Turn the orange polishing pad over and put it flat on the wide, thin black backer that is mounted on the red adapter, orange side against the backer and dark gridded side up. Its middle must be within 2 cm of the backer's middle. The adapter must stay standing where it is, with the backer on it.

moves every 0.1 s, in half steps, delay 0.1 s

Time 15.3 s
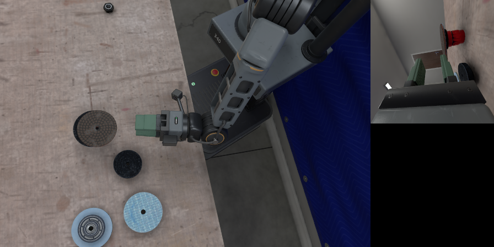C569 R489674308400503501503600500036e558600347

hold
hold
hold
hold
hold
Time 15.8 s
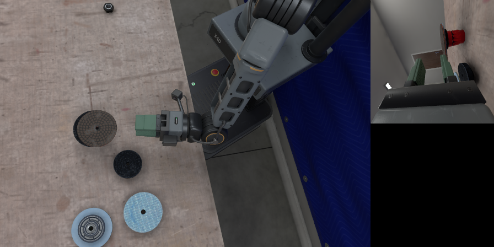C569 R489674308400503501503600500036e558601347

hold
hold
hold
hold
hold
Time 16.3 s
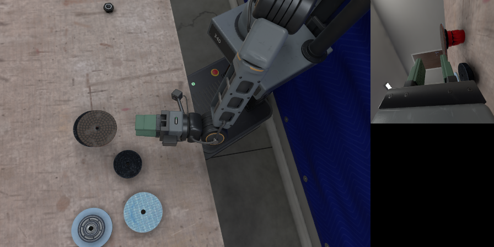C569 R489674308400503501503600500036e558601347

done
